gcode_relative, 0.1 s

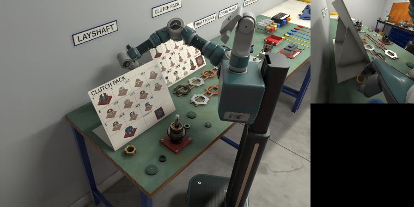R 526 -322 78, 9 -45 -89, -98 -21 1, 12, tips 15 29 124, 15 67 125, 7 44 66, -10 40 59, -21 40 54. Base. Camera 211 989 930, 15 -77 -62, -98 -18 -1

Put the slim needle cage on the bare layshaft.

G91 G1 X-0.1 Y0.2 Z11.7 A0.1 B0.0 C4.2 S0.0
